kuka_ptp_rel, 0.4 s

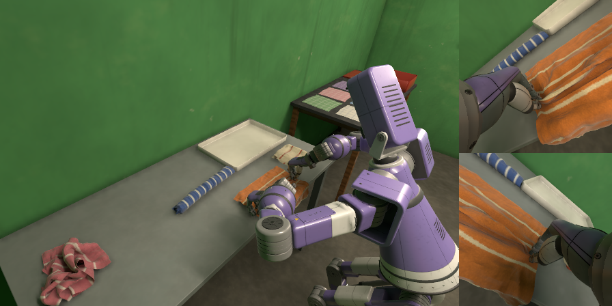R joints 88 48 -74 133 33 -91 77, 451 -111 856, -1 0 -100, 100 1 -1, 0, tips 14 38 125, 21 50 125, 3 50 125, -13 47 122. L joints 115 67 -104 136 37 -69 83, 447 197 855, 1 0 -100, -100 -1 -1, 0, tips 14 -39 124, 22 -48 125, 3 -48 124, -13 -47 121. Torso joints 374. Base. Camera 18 922 1702, 53 -64 -56, -75 -66 5

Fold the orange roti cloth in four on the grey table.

R: PTP_REL {A1 0.42, A2 0.07, A3 0.43, A4 0.47, A5 0.69, A6 -0.59, A7 -0.03}
R: GRIP(0.4)
L: PTP_REL {A1 0.59, A2 0.24, A3 0.45, A4 0.38, A5 0.94, A6 -0.41, A7 -0.42}
